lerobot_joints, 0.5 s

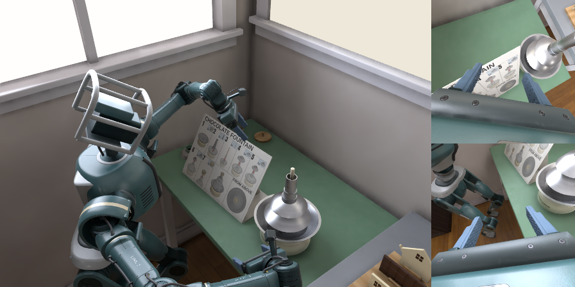R joints 101 57 -102 73 -28 99 -97, 453 -268 245, -35 75 -56, 90 43 2, 85. L joints 105 54 -68 116 -97 99 56, 468 217 354, 57 -3 -82, -6 -100 0, 79. Torso joints 313. Base. Camera 367 -976 1167, -1 81 -59, 100 -1 -3
{"right_j1.pos": 101.4, "right_j2.pos": 57.3, "right_j3.pos": -101.7, "right_j4.pos": 72.6, "right_j5.pos": -28.3, "right_j6.pos": 98.7, "right_j7.pos": -97.1, "right_grip.pos": 77, "left_j1.pos": 104.7, "left_j2.pos": 53.6, "left_j3.pos": -67.6, "left_j4.pos": 115.9, "left_j5.pos": -97.2, "left_j6.pos": 98.8, "left_j7.pos": 56.4, "left_grip.pos": 72, "t1.pos": 313.0, "forward.pos": 0.0, "left.pos": 0.0, "turn_left.pos": 0.0}

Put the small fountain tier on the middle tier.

{"right_j1.pos": 101.4, "right_j2.pos": 57.3, "right_j3.pos": -101.7, "right_j4.pos": 72.6, "right_j5.pos": -28.3, "right_j6.pos": 98.6, "right_j7.pos": -97.1, "right_grip.pos": 77, "left_j1.pos": 104.7, "left_j2.pos": 53.6, "left_j3.pos": -67.6, "left_j4.pos": 115.8, "left_j5.pos": -97.2, "left_j6.pos": 98.8, "left_j7.pos": 56.3, "left_grip.pos": 72, "t1.pos": 313.1, "forward.pos": 70.8, "left.pos": -67.7, "turn_left.pos": 12.0}
